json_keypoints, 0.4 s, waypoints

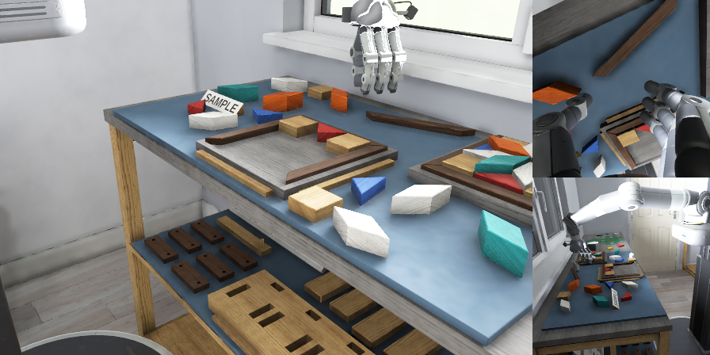R 728 -158 115, -6 -12 -99, -45 -88 13, 85, tips 0 -62 176, 30 46 178, 0 47 178, -30 47 178. Base. Camera -117 -844 375, 57 71 -42, 78 -63 0
{"arm": {"points": [735.3, -143.9, 233.8, 751.8, -111.6, 107.9, 704.4, -204.6, 121.9], "thumb": [0.0, -61.9, 176.2], "index": [30.3, 46.3, 177.9], "middle": [0.0, 46.7, 178.0], "ring": [-30.3, 46.7, 178.1]}, "base": [0.0, 0.0, 0.000]}

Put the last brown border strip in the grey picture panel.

{"arm": {"points": [739.6, -150.8, 235.5, 740.8, -128.6, 112.3, 739.4, -199.9, 120.3], "thumb": [0.0, -44.6, 176.2], "index": [30.3, 28.1, 178.0], "middle": [0.0, 28.5, 178.1], "ring": [-30.3, 28.5, 178.2]}}
